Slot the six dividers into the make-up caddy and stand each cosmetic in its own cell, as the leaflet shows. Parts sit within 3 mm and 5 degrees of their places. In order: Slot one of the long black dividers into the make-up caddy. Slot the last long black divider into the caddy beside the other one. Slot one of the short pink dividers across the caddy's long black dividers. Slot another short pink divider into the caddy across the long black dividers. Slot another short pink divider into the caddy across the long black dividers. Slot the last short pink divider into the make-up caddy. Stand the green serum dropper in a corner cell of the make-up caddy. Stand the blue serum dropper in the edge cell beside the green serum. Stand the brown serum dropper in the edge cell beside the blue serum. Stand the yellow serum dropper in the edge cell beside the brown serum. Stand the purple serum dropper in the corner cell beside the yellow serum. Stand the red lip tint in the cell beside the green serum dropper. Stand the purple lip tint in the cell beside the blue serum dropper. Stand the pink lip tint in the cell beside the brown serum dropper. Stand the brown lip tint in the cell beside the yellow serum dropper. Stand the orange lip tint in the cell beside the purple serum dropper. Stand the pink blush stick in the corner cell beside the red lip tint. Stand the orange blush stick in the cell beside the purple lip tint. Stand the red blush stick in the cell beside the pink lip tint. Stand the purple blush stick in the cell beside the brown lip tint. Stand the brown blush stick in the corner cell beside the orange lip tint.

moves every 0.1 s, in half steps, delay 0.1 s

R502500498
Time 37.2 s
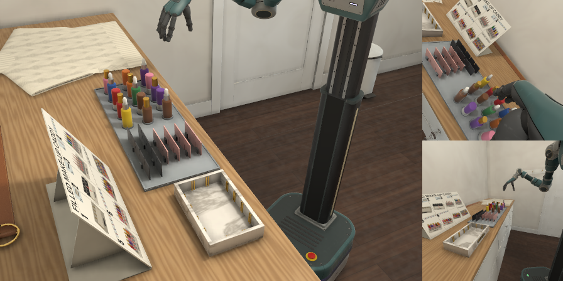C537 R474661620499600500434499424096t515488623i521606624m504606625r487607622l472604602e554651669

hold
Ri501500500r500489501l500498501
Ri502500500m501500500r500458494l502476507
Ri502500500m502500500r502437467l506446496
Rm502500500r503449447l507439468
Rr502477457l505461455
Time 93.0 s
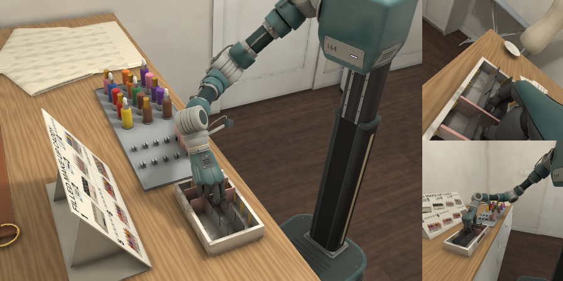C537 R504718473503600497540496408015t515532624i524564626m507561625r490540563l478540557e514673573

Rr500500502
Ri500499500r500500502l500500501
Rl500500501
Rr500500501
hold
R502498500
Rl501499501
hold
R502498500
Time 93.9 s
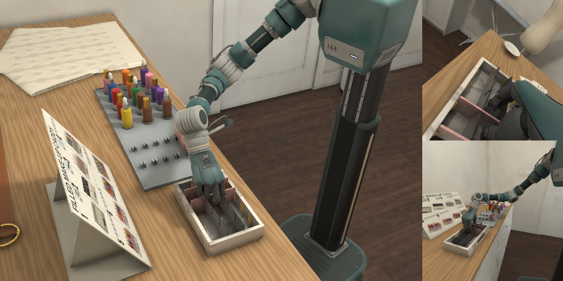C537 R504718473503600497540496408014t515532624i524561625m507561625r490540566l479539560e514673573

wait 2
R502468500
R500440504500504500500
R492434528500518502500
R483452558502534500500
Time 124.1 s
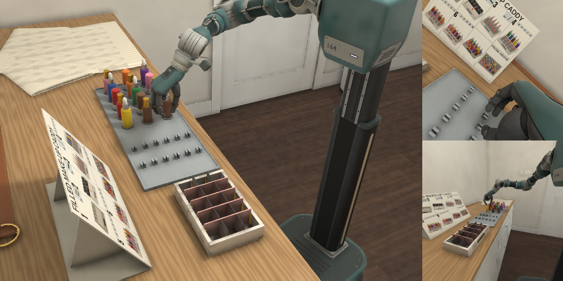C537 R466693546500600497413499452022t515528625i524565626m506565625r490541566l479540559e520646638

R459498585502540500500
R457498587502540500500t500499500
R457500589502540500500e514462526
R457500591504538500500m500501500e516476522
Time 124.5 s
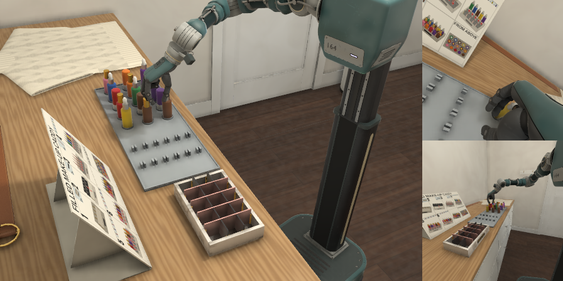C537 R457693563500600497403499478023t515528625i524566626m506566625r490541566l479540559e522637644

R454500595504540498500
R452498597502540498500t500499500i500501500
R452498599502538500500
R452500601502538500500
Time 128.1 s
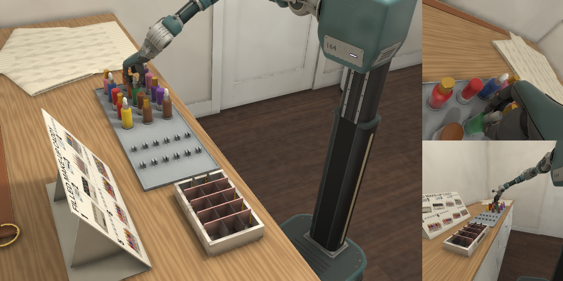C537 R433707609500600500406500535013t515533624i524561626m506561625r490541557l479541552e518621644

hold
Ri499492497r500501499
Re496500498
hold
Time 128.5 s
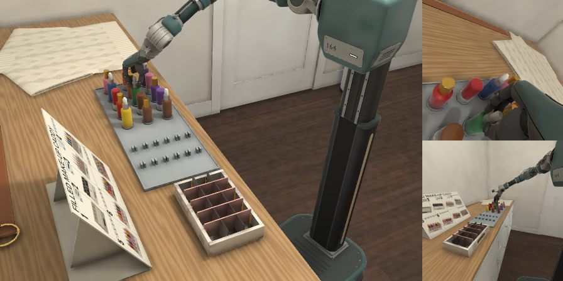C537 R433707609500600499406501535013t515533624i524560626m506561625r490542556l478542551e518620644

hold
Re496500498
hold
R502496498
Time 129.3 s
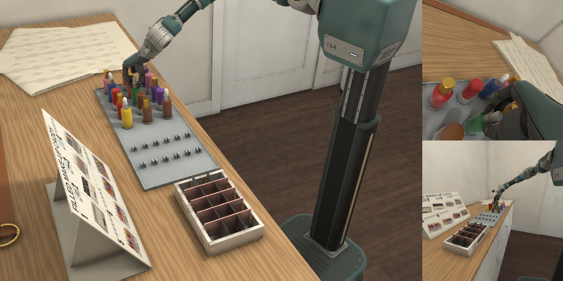C537 R433707609500600499406500535013t515533624i524560626m506561625r490542556l478542551e517619643

Re496502498
R502496500e498502500
Re498500500
R504492500502498500500e500498500
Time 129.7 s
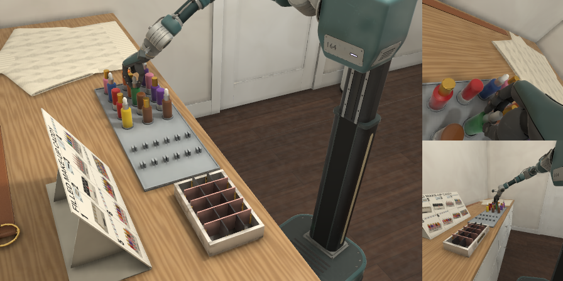C537 R433707609500600499406500535013t515533624i524560626m506561625r490542556l478542551e517619643

R504470498e502492506
R504444498500500500500e510482512
R504412496e518474516
R508394490
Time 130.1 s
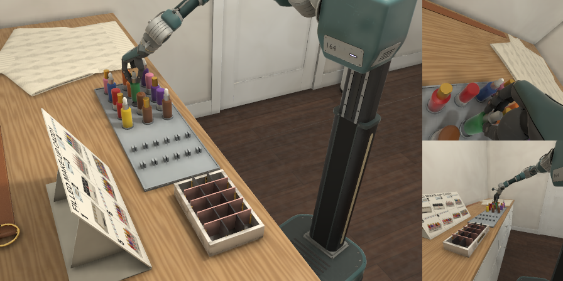C537 R433697609500600500406500535013t515533624i524560626m506561625r490542556l478542551e519615645

R521398462
R533416433
R544444407e486514490
R548466397e474524480
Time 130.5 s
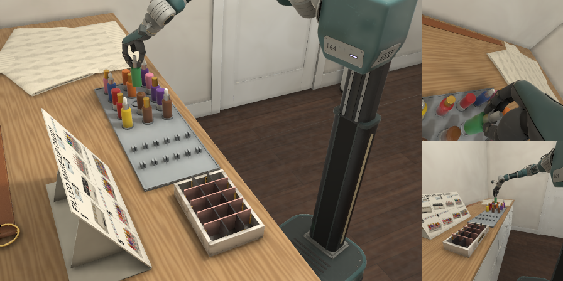C537 R438680597500600500406500534013t515533624i524560626m506561625r490542556l478542551e520613646

R550484391e466530471
R550490391
R552498389
R552498389e455534447
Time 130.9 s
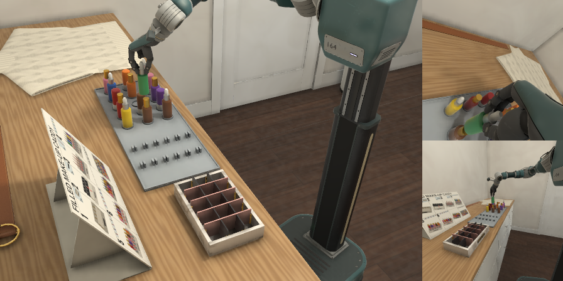C537 R448678575500600500406500534013t515533624i524560626m506561625r490542556l478542551e513621639

R552500389e447500435
R552494389e443464427
R556496385e443466415
R556496383e447486407
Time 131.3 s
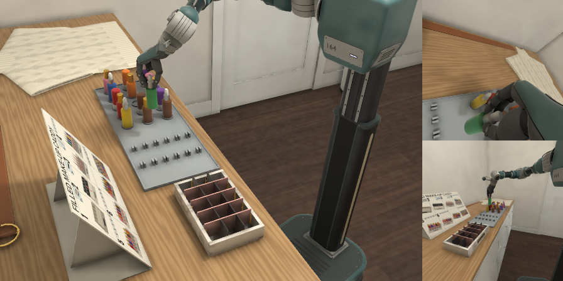C537 R458678553500600500406501535013t515533624i524560626m506561625r490542556l478542551e502619625

R554500385500500500500e455506407
R552500391e462508401
R552498391
R552496391
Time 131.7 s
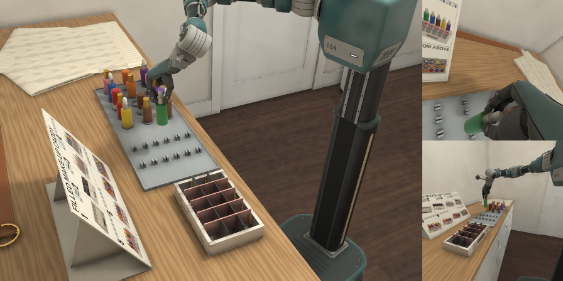C537 R467678531500600500406500535013t515533624i524560626m506561625r490542556l478542551e494620604

R552496391
R552498391t502514496i498491497
R552500391e496506386
R552500391e504498382
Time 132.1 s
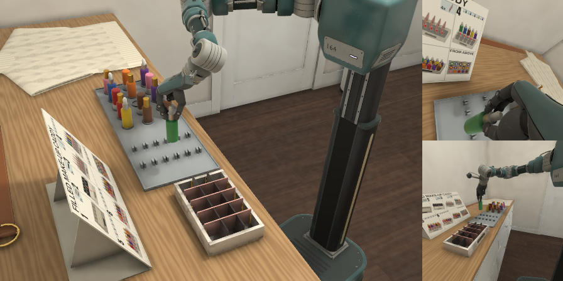C537 R477678508501600500406501535013t515533624i524560626m506561625r490542556l478542551e491622581

R552496391e510480384
R552498391e518472384
R552496391e528480382
R550496391e536482387
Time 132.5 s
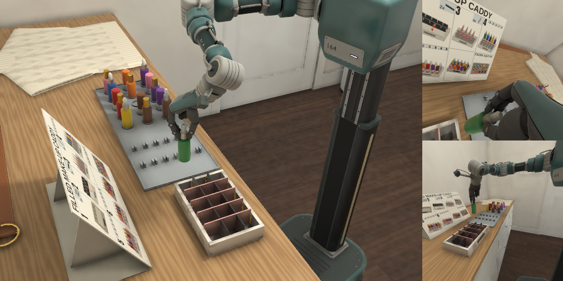C537 R487678486501600500406501535013t515533624i524560626m506561625r490542556l478542551e494618557

R552498391e544484391
R550498393e552494393
R552500391e562508393
R552508393e570516399
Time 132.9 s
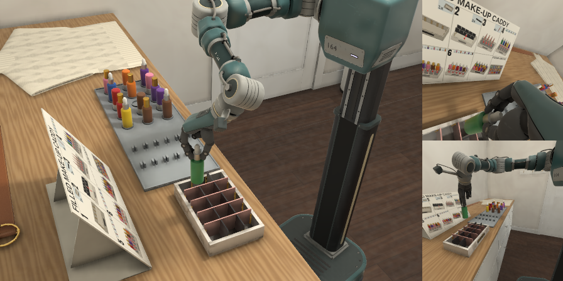C537 R496679464501600500406501535013t515533624i524560626m506561625r490542556l478542551e504617535

R550522397498500502500
R546538405
R533556431
R521560460498500500500e553556461
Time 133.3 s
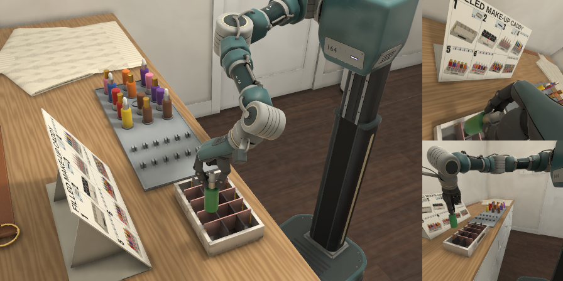C537 R505686444501600500406501535013t515533624i524560626m506561625r490542556l478542551e520623517

R508542486e526544486
Re510522496
hold
hold
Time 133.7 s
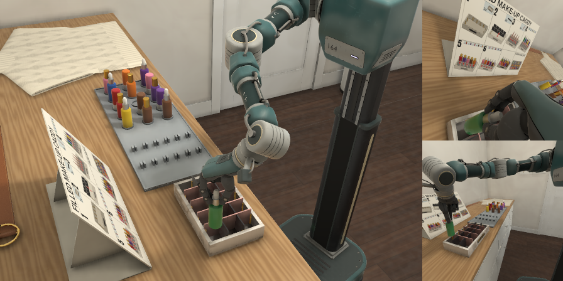C537 R506691442501600499406501535013t515533624i524560626m506561625r490542556l478542551e523628516

R502500502
hold
hold
R500500504
hold
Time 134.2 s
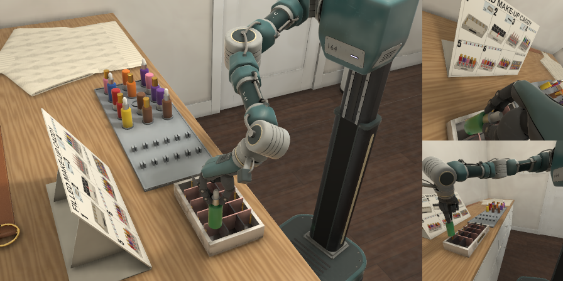C537 R506691442501600499406501535013t515533624i524560626m506561625r490542556l478542551e523628516

hold
hold
R508500498
R512504496502500500500
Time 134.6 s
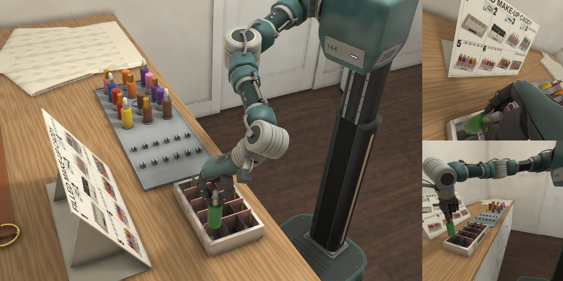C537 R505692443501600499406501535013t515533624i524560626m506561625r490542556l478542551e523628516

R512506496
R506506500
R504510502
R502518502
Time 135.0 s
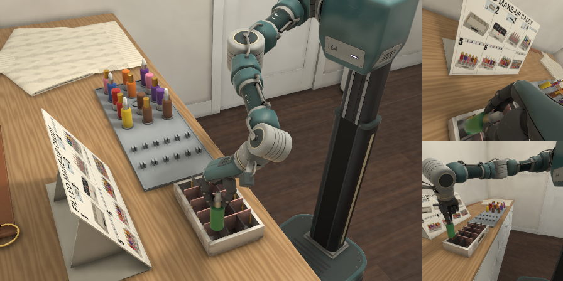C537 R507693442501600500406501535013t515533624i524560626m506561625r490542556l478542551e524629515

R502528502
R502536502
R502544502
R502546500
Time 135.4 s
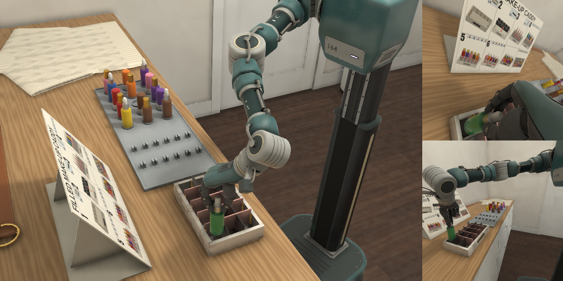C537 R507700442501600500406501535013t515533624i524560626m506561625r490542556l478542551e526634515

R504540502e520534494
R504528502e516528498
R502518504
R500512502
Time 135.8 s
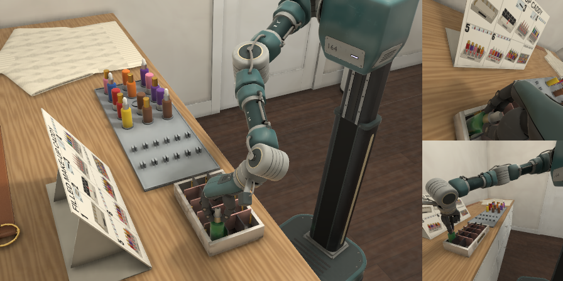C537 R507707442501600500406501535013t515533624i524560626m506561625r490542556l478542551e529639514

hold
hold
hold
Rt501511497i498493498m500495499
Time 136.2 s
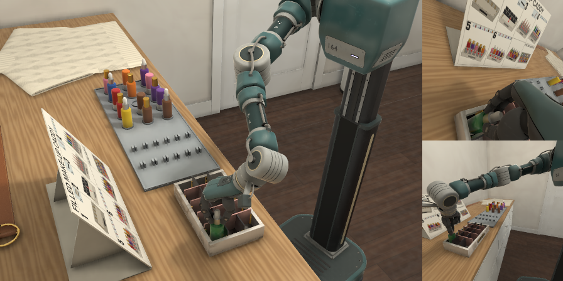C537 R507708442501600500406501535014t515532625i523560626m506561625r490542556l478542551e529639514

Rt500504499i499498499m500498499
Rt500499500i500501500m500501500
Rt500499500
Rt500498500i500502500m500502500
Rt500498500i500503500m500503500
Rt501496500i500506500m500505500r500499501l500499501
Ri500504500r500497503l500499504
Rm500501500r500498506l500499503
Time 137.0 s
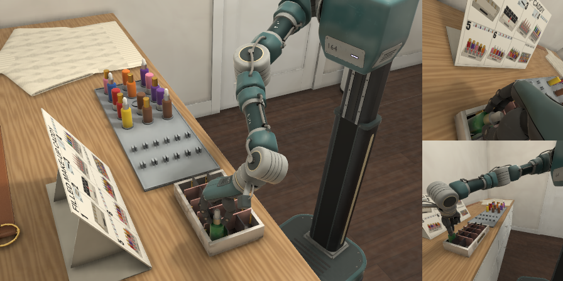C537 R507708442501600500406501535023t515528625i524566626m506566625r490542557l478541552e529639514

Rl501499506
Rr500500503
Rr500500502l501499504
Rr500500502
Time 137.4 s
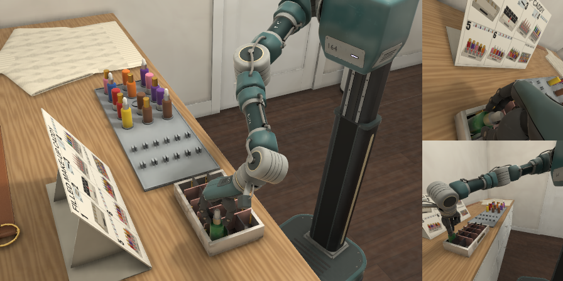C537 R507708442501600500406501535025t515527625i524567626m506566625r490540563l479539558e529639514

Rr500500502
Rr500500502
Rr500500502
hold
hold
R504498502
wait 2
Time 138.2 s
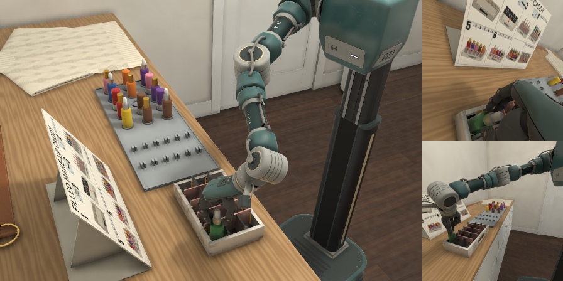C537 R507708442501600500406501535025t515527625i524567626m506566625r490540566l479539559e529639514

hold
R500468502
R500436504
R496406510
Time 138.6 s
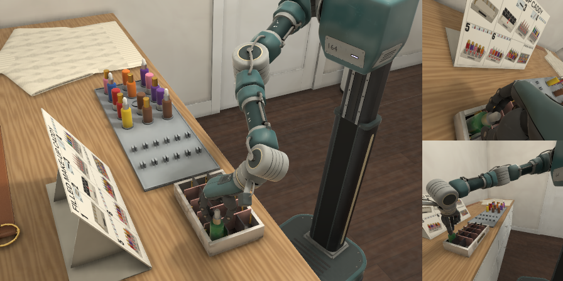C537 R507702442501600500406501535025t515527625i524567626m506566625r490540566l479539559e527636515

R492402522
R473422552e433462547
R457458583e417476575
R444486603
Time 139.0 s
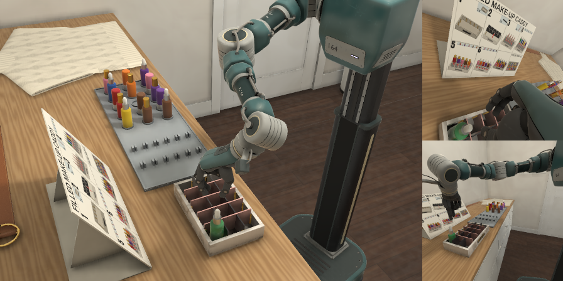C537 R502687451501600500406501535025t515527625i524567626m506566625r490540566l479539559e514629525

R442496607
R442500607
R444500605e444498597
R446500603e452492599
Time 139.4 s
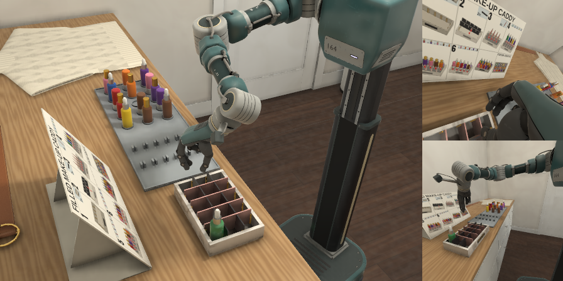C537 R490687473501600499406501535025t515527625i524567626m506566625r490540566l479539559e500629546

R446500601e460492599
R444500603e466492603
R444500603e474492602
R444498603e480488606
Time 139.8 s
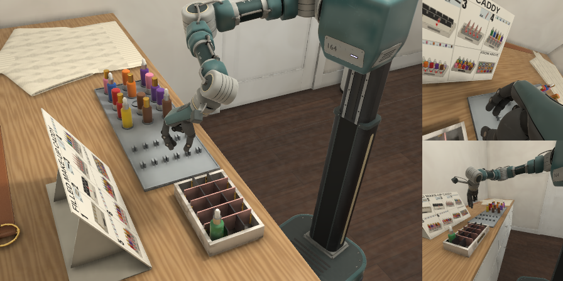C537 R478687494501600500406501535025t515527625i524567626m506566625r490540566l479539559e493627567

R444498603e488490602
R444498603e494490604
R444498603m500501500e500486600
R444498603
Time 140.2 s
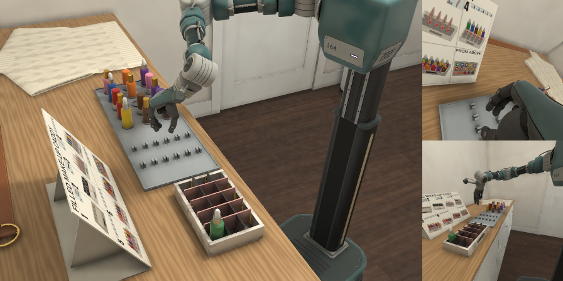C537 R466687515501600500406501535025t515527625i524567626m506566625r490540566l479539559e491625588

R444498603
R444498605
R444498605
R444498603
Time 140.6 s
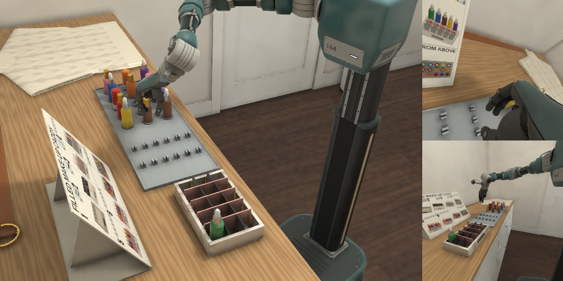C537 R455686536501600500406501535025t515527625i524567626m506567625r490540566l479539559e495623608

R444498603e529486576
R444498603e529480568
R444498603e531484565
R444498603
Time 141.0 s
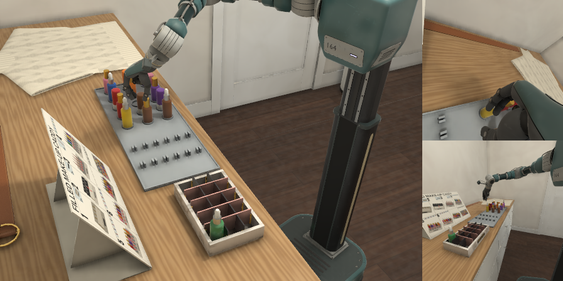C537 R443686557501600500406501535025t515527625i524567626m506567625r490540566l479539559e501620623

R444496603
R444496603
R444498603
R444496601
